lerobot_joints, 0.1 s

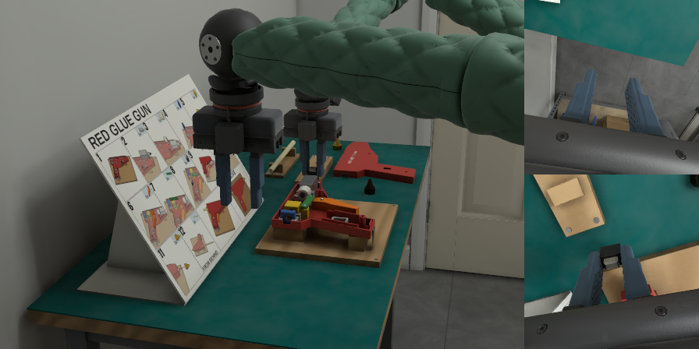R joints 120 35 -118 111 -71 72 -9, 708 -92 58, 0 0 -100, -97 24 0, 21. L joints 135 57 -126 98 -67 90 117, 757 429 212, 0 0 -100, -99 13 0, 32. Torso joints 447. Base. Camera 574 1326 594, 16 -92 -36, -99 -16 -3
{"right_j1.pos": 119.8, "right_j2.pos": 34.7, "right_j3.pos": -118.4, "right_j4.pos": 111.1, "right_j5.pos": -70.6, "right_j6.pos": 72.4, "right_j7.pos": -8.9, "right_grip.pos": 19, "left_j1.pos": 135.0, "left_j2.pos": 56.7, "left_j3.pos": -125.7, "left_j4.pos": 98.2, "left_j5.pos": -67.2, "left_j6.pos": 90.3, "left_j7.pos": 116.6, "left_grip.pos": 29, "t1.pos": 446.7, "forward.pos": 0.0, "left.pos": 0.0, "turn_left.pos": 0.0}

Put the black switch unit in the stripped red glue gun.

{"right_j1.pos": 122.0, "right_j2.pos": 32.8, "right_j3.pos": -116.1, "right_j4.pos": 110.3, "right_j5.pos": -67.3, "right_j6.pos": 74.7, "right_j7.pos": -8.5, "right_grip.pos": 9, "left_j1.pos": 135.0, "left_j2.pos": 56.7, "left_j3.pos": -125.7, "left_j4.pos": 98.2, "left_j5.pos": -67.2, "left_j6.pos": 90.3, "left_j7.pos": 116.5, "left_grip.pos": 29, "t1.pos": 446.4, "forward.pos": 0.0, "left.pos": 0.0, "turn_left.pos": 0.0}
